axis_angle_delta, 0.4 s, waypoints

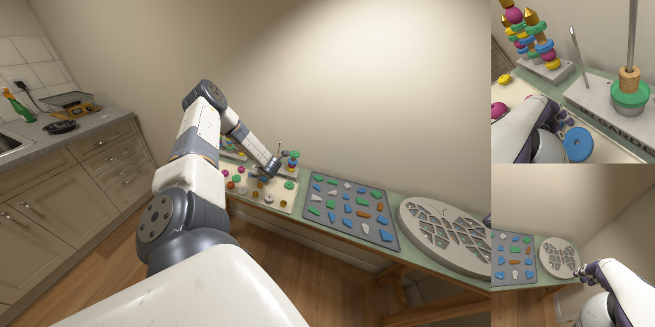R 477 31 424, 0 0 -100, 100 0 0, 96, tips 15 -12 123, 21 106 124, 4 106 125, -13 107 122, -28 104 102. L 449 568 19, 32 5 -95, 16 -99 0, 39, tips 15 -9 125, 15 -83 126, 6 -43 75, -10 -40 66, -21 -39 60. Base. Head 63 40. Camera 89 75 609, 35 68 -64, 89 -46 0

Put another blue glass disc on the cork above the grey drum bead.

right position: 0.0 0.0 0.0
left position: 0.0 0.0 0.0; gripper: 3.3; thumb: -0.1 -0.4 0.0; index: 0.0 0.4 0.0; middle: 0.0 0.0 -0.1; ring: 0.0 0.0 0.0; little: 0.1 0.0 -0.1
base: 0.0 0.0 0.0
head: -0.1 0.0
